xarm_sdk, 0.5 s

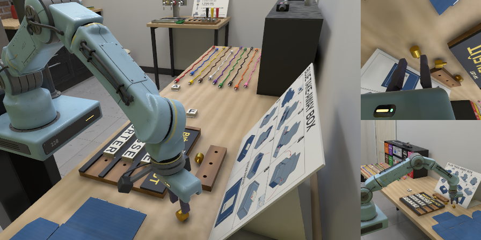R 692 -189 51, 10 2 -99, -85 52 -8, 30. Base. Camera 869 -551 473, -35 80 -49, 93 38 -4
arm.set_servo_cartesian([691.7, -188.6, 51.4, -175.4, 4.0, -121.0])
arm.set_gripper_position(354)
base.move(0.0, 0.0, 0.0)

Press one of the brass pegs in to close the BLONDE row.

arm.set_servo_cartesian([693.6, -186.7, 49.4, -174.2, 1.2, -118.9])
base.move(0.1, 0.2, 0.0)
